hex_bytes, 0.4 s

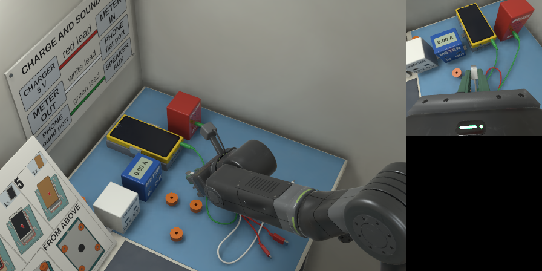R -15 1020 791, -46 75 47, 71 -1 70, 15. Camera 1089, 0 75 66, 100 0 0

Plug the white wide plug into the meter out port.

8A36E39B9A0F7FE5B3EDF
